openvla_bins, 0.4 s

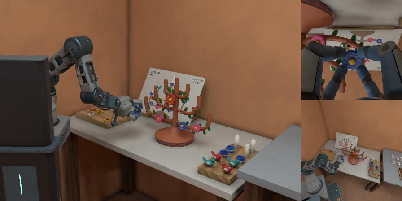R -75 49 1710, 58 21 79, -33 -82 46, 34, tips 0 -27 157, 28 0 157, 0 27 157, -26 0 157. Base. Camera 712, 2 -95 -30

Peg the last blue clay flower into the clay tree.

136 129 129 128 128 128 31 128 128 128 128 128 128 128 128 128 128 128 128 128 128 128
